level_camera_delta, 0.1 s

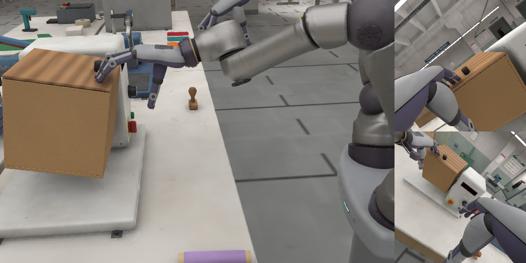R 74 283 1207, 0 100 0, -100 0 -6, 106, tips 16 -12 136, 28 115 137, 5 116 138, -18 116 134. L -167 312 903, -59 81 -4, 81 59 5, 106, tips 17 12 136, 29 -119 135, 6 -122 137, -18 -117 133. Camera 1451, -1 42 91, 100 3 0

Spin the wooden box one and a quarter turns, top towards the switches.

R500500500 L533564502500500493500t500500500i499505502m500507501r500501500
